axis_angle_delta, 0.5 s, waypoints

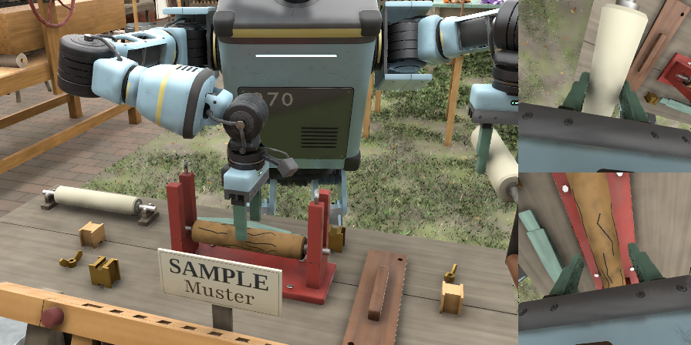R 433 -84 107, 0 0 -100, 97 -26 0, 66. L 529 314 270, -1 -1 -100, -13 -99 1, 44. Base. Camera 1290 0 581, -92 -7 -39, -7 100 -1

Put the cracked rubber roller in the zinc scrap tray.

right position: 0.0 0.0 -3.2; rotation: -0.14 -0.99 -0.04 0.4; gripper: 2.5
left position: -0.1 0.0 0.3; rotation: 0.25 0.97 -0.02 0.1; gripper: 3.4
base: 0.0 0.0 0.0
